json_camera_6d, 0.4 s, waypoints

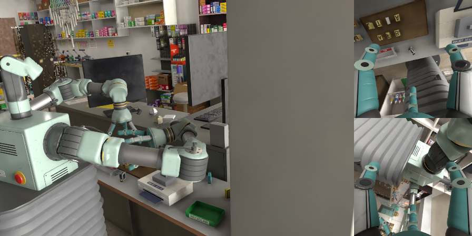R -187 109 1110, -92 26 -28, -19 -95 -24, 142, tips 0 -82 147, 71 41 147, -71 41 147. L -244 99 1394, 7 95 30, 89 8 -45, 142, tips 0 82 147, 71 -41 147, -71 -41 147. Base. Camera 699, -7 -95 -30
{"right": {"position": [-0.187, 0.109, 1.110], "rotation": [0.331, 0.169, -0.928, -0.191, -0.951, -0.241], "gripper": 0.142, "thumb": [0.000, -0.082, 0.147], "index": [0.071, 0.041, 0.147], "middle": [-0.071, 0.041, 0.147]}, "left": {"position": [-0.244, 0.099, 1.394], "rotation": [0.453, -0.296, 0.841, 0.889, 0.077, -0.451], "gripper": 0.142, "thumb": [0.000, 0.082, 0.147], "index": [0.071, -0.041, 0.147], "middle": [-0.071, -0.041, 0.147]}, "base": [0.000, 0.000, 0.000]}

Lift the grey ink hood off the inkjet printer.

{"right": {"position": [-0.168, 0.170, 1.141], "rotation": [0.029, -0.157, -0.987, -0.740, -0.667, 0.084], "gripper": 0.142, "thumb": [0.000, -0.082, 0.147], "index": [0.071, 0.041, 0.147], "middle": [-0.071, 0.041, 0.147]}, "left": {"position": [-0.244, 0.098, 1.394], "rotation": [0.453, -0.297, 0.841, 0.889, 0.077, -0.452], "gripper": 0.142, "thumb": [0.000, 0.082, 0.147], "index": [0.071, -0.041, 0.147], "middle": [-0.071, -0.041, 0.147]}, "base": [0.000, 0.000, 0.000]}
